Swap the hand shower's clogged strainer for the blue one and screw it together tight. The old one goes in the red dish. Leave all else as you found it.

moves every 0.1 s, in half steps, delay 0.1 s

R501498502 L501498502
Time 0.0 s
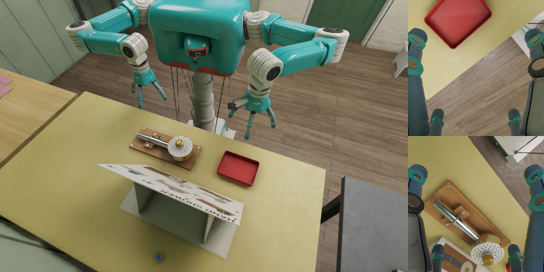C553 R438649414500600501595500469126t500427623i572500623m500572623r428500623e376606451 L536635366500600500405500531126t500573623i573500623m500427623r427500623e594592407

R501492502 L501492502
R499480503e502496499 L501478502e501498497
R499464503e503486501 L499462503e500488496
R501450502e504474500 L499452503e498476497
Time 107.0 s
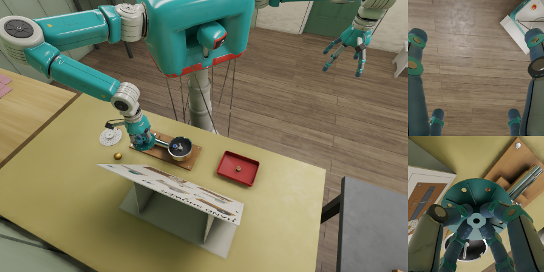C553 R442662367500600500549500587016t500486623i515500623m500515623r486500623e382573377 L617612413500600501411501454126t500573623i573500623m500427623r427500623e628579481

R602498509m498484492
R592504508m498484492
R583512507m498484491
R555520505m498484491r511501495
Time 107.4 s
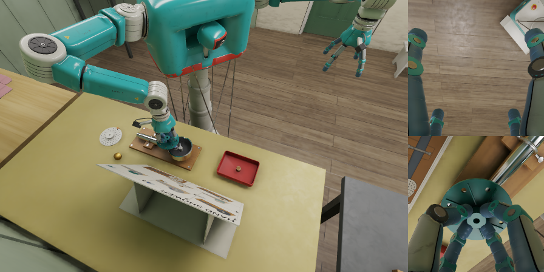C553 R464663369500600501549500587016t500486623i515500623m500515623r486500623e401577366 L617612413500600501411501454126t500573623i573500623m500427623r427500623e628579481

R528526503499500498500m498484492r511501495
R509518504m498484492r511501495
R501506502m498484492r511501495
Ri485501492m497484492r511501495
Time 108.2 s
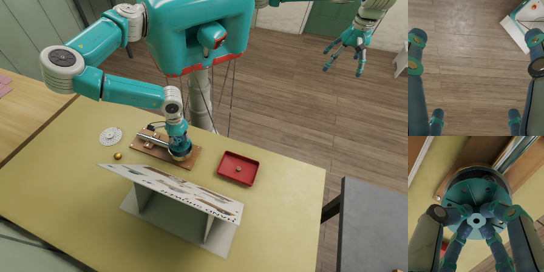C553 R470668369500600500549500587016t500486623i515500623m500515623r485500623e405581364 L617612413500600501411501454126t500573623i573500623m500427623r427500623e628579481

R499508503i485501492m497484492r511501495
R498508501i485501492m497484491r511501495
R498510501i485501492m497484491r511501495
R498510501t499512494i485501492m497484491r511501495
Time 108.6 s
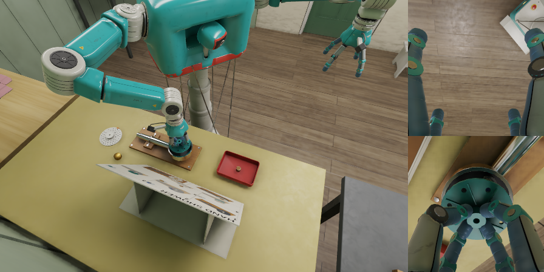C553 R470670370500600500549500587016t500486623i515500623m500515623r485500623e406582364 L617612413500600501411501454126t500573623i573500623m500427623r427500623e628579481

R498508501t499512494i485501492m497484492r511501495
R501508502i485501492m497484492r511501495e508500497
R500510500t499511494i485501492m497484492r511501495
R500508500t499511494i485501493m497483492r511501495
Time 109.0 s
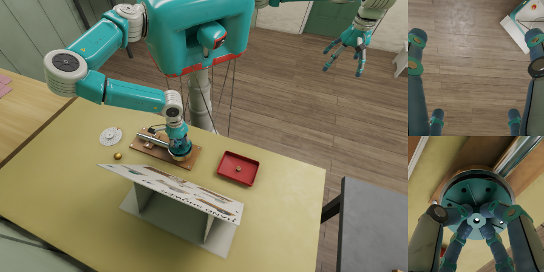C553 R470673370500600500549500587016t500486623i515500623m500515623r485500623e407583363 L617612413500600501411501454126t500573623i573500623m500427623r427500623e628579481

R498508501t499511494i485501492m497483491r511501495
R498508501t499511494i485501492m497483491r511501494
R498510501t499511494i485501492m497483491r511501495
R498510501t499511494i485501492m497483491r511501495
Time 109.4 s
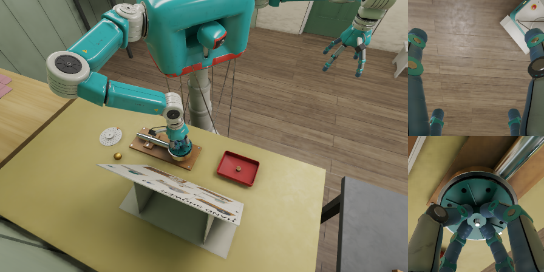C553 R470675370500600500549500587016t500486623i515500623m500515624r486500623e407585363 L617612413500600501411501454126t500573623i573500623m500427623r427500623e628579481

R498508501t499511494i485501492m497483491r511501495
R500508500t499511494i485501492m497483491r511501494
R501506502t499511494i486501492m497483491r511501494
Ri486501493m496483491r511501495
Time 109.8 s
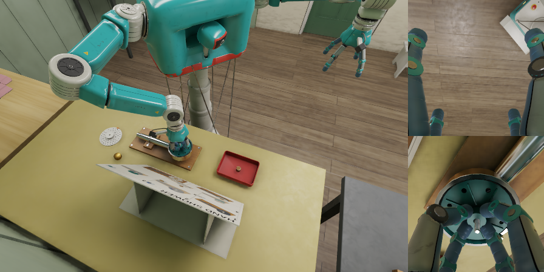C553 R470678370500600500549500587016t500486623i515500623m500515624r486500623e408586363 L617612413500600501411501454126t500573623i573500623m500427623r427500623e628579481

Rt499512493i484501491m496481490r512501494
Rt499514493i482501490m496480489r514501493
Rt499513493i482501490m498480489r514501493
Rt500506497i492501496m498491496r506501497
R498500501t500499500i501500500m500501500r499500500
Rt500498500i502500500m500502500r498500500
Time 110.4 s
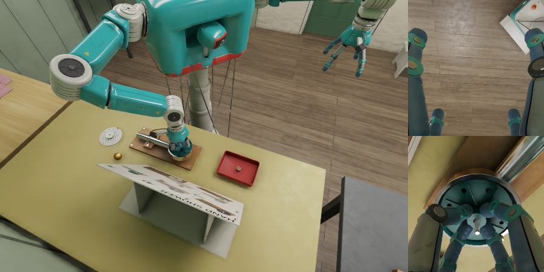C553 R470678370500600500549500587017t500485623i516500623m500516624r485500623e408586363 L617612413500600501411501454126t500573623i573500623m500427623r427500623e628579481

Rt500497500i503500500m500503500r497500500
R498488501t500496500i504500500m500503500r496500500
R499470503t500494500i506500500m500507500r494500500
R501470502i504500500e490500504
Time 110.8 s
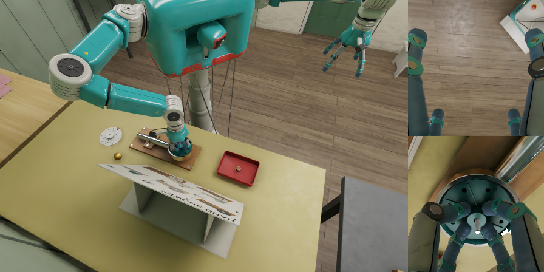C553 R470675370500600500550500587026t500480623i521500623m500520624r481500623e407585363 L617612413500600501411501454126t500573623i573500623m500427623r427500623e628579481

Rt500497500m500504499r496500500e480530506 Le500500500
Re477548508
Re478552509
R498498501e477556512
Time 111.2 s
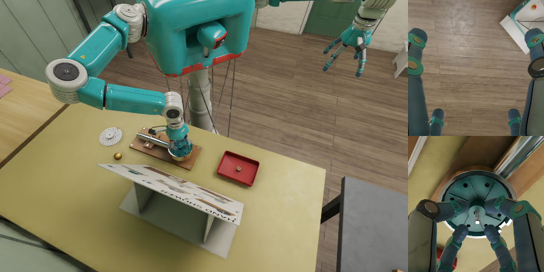C553 R470674370501600500550499587033t500477623i523500623m500524623r477500623e402593365 L617612413500600501411501455126t500573623i573500623m500427623r427500623e628579481

Re482558513
Re484558515
Rm500499500e487560517
R498498501498500501500e488560519
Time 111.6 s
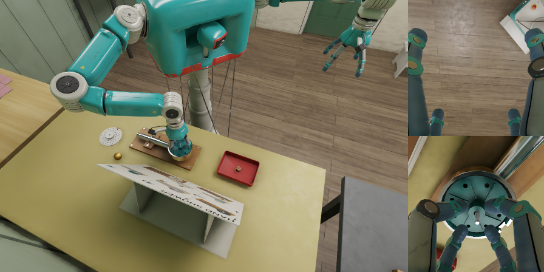C553 R470673369501600500550499587033t500477623i523500623m500524623r477500623e398606368 L617612413500600501411501454126t500573623i573500623m500427623r427500623e628579481

Re494560520
R499498503e498562523
R499498503500500500500e499562524
Re503562527
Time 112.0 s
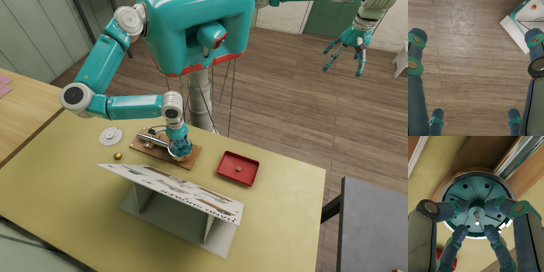C553 R470673370500600500550500587032t500477623i523500623m500523623r477500623e397619373 L617612413500600501411501454126t500573623i573500623m500427623r427500623e628579481

R495484503t500493500i507500500m500507500r493500500e502544522
R489454505
R475438509e475456490
R453448515e453442497
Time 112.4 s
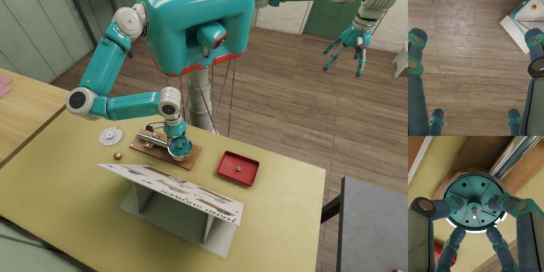C553 R467666370500600500550500587044t500471623i529500623m500529623r471500623e395620375 L617612413500600501411501454126t500573623i573500623m500427623r427500623e628579481

R431466522
R413484527
R405496529501502502500
R401498530e407448566
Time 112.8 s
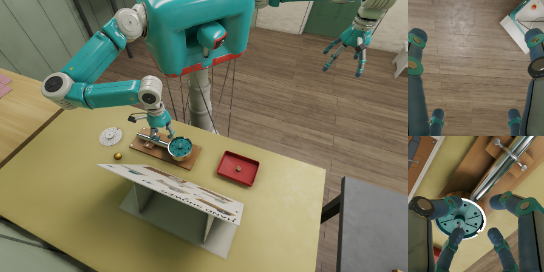C553 R449662376500600500550500586046t500470623i530500623m500530623r470500623e377609382 L617612413500600501411501454126t500573623i573500623m500427623r427500623e628579481

R402498529e413428572
R401498530500500500500
R407498528
R417496526
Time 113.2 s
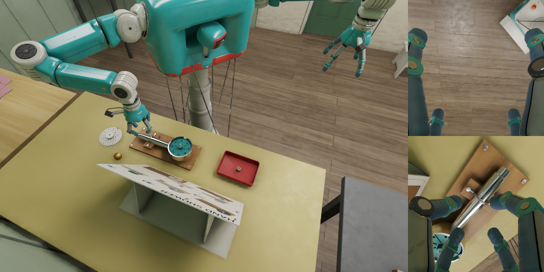C553 R428662382500600500551500586046t500470623i530500623m500530623r470500623e360587398 L617612413500600501411501455126t500573623i573500623m500427623r427500623e628579481

R424496522
R429498519e553330521
R432498519e586342505
R435496520e585384500
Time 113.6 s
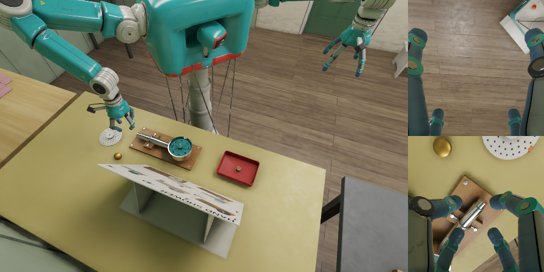C553 R412662387500600500551500586046t500470623i530500623m500530623r470500623e370551404 L617612413500600501411501454126t500573623i573500623m500427623r427500623e628579481

R424496522e563422510
R412500525
R418512524500502500500
R434530518
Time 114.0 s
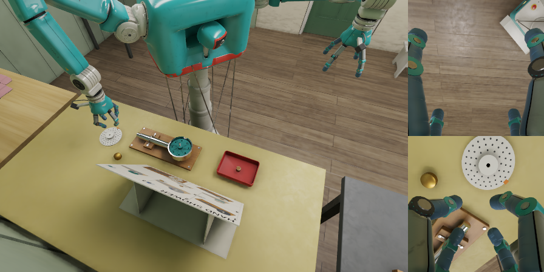C553 R394663392500600500552500586046t500470623i530500623m500530623r470500623e380539406 L617612413500600501411501455126t500573623i573500623m500427623r427500623e628579481

R455550512
R474564507
R488560503
R496544500
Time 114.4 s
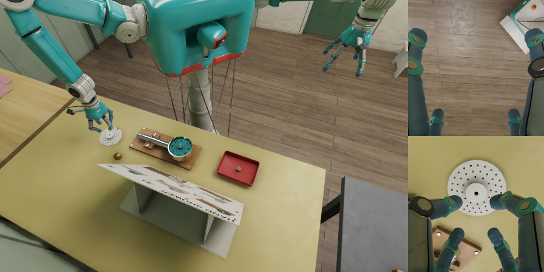C553 R387676394500600501552499585046t500470623i530500623m500530623r470500623e368553405 L617612413500600501411501455126t500573623i573500623m500427623r427500623e628579481

R502524499
hold
hold
hold
